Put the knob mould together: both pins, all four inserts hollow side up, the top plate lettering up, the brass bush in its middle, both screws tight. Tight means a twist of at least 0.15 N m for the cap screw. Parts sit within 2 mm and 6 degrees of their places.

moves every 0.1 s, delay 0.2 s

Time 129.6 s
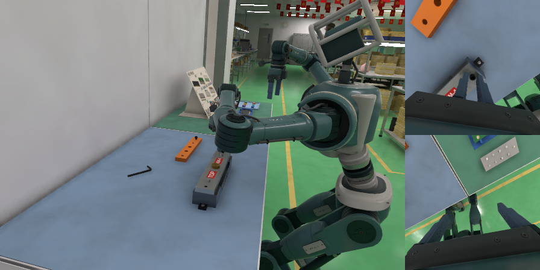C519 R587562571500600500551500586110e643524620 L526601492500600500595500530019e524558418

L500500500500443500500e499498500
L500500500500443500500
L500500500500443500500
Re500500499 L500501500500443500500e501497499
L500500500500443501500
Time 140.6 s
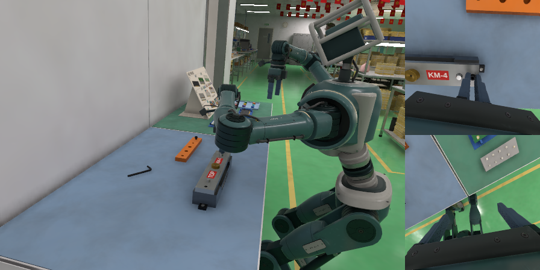C519 R587562571500600500551500586110e643524620 L526601492500600500542500591011e524558418

L500500500500508500500
L500500500500514500500
L500500500500511500500
hold
hold
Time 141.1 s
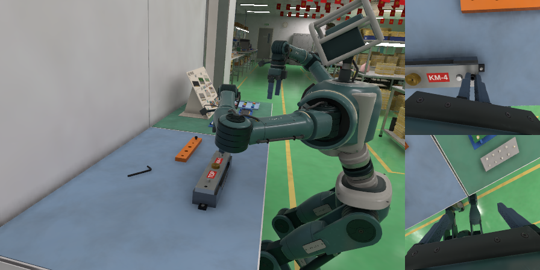C519 R587562571500600500551500586110e643524620 L526601492500600500552500586011e524558418

L501500500500501500510
L501500500500501500508
L500500500
hold
L499498500
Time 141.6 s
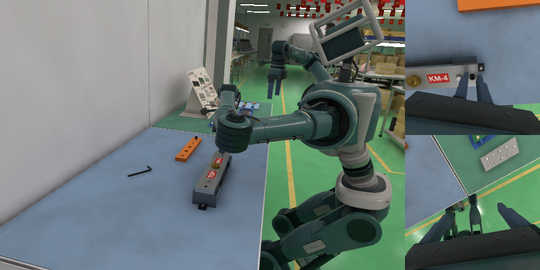C519 R587562571500600500551500586110e643524620 L527601492500600500554500584019e524558418

L498488503
L497480508500498500503
Re500500500 L491485521500487500500e490490523
L483495535500474500503
L477500547500467500500
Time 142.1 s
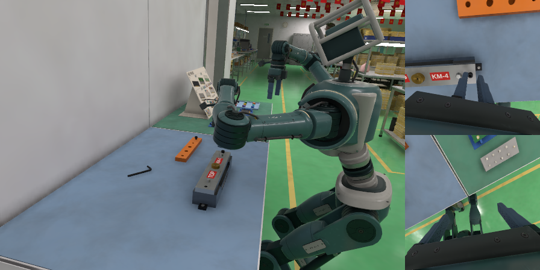C519 R587562571500600500551500586110e643524620 L525595495500600500550500586022e523557420

L475501554500464500503
L474500558500462501500
L473501558500462501503
L472501557500462501500
L474500555500463501500
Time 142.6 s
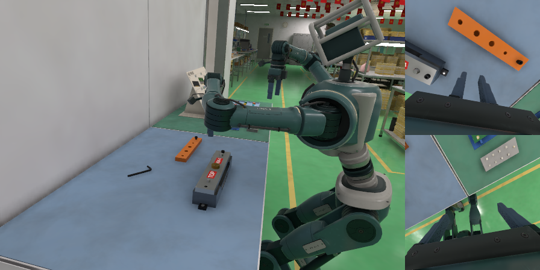C519 R587562571500600500551500586110e643524620 L514595524501600499487501599031e516554446

L480501544500466502500
L485504531501470502500
L488512523501482501500
L490520519501494501503
L494523512
